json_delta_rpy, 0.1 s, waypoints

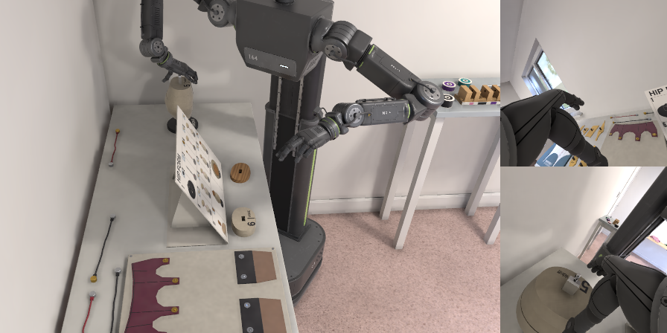R 80 -417 225, -18 -17 -97, -67 74 0, 81, tips 13 -22 97, 18 100 98, 3 100 99, -11 100 96, -23 92 83. L 471 260 362, 50 -35 -79, -81 14 -57, 81, tips 13 10 103, 20 -89 104, 5 -89 105, -8 -33 56, -18 -33 50. Base. Camera 1437 686 1124, -69 -39 -60, -52 86 4

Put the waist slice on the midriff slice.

{"right": {"position": {"x": 10.7, "y": 11.1, "z": 48.9}, "rotation": {"roll": 0.5, "pitch": -0.3, "yaw": 0.0}, "thumb": {"thumb_x": 0.0, "thumb_y": 4.3, "thumb_z": 2.8}, "index": {"index_x": 0.0, "index_y": -8.9, "index_z": 5.4}, "middle": {"middle_x": 0.0, "middle_y": -8.1, "middle_z": 4.6}, "ring": {"ring_x": 0.0, "ring_y": -7.4, "ring_z": 4.7}, "little": {"little_x": -0.4, "little_y": -3.7, "little_z": 2.6}}, "left": {"position": {"x": -0.4, "y": 0.9, "z": 0.0}, "rotation": {"roll": -0.1, "pitch": 0.0, "yaw": 0.0}, "thumb": {"thumb_x": -0.1, "thumb_y": -0.3, "thumb_z": 0.5}, "index": {"index_x": 0.0, "index_y": 0.4, "index_z": 0.1}, "middle": {"middle_x": 0.0, "middle_y": -0.2, "middle_z": 0.0}, "ring": {"ring_x": -0.1, "ring_y": 0.0, "ring_z": -0.7}, "little": {"little_x": 0.3, "little_y": 0.0, "little_z": 0.1}}, "base": {"forward": 0.1, "left": 0.2, "turn_left": 0.0}}
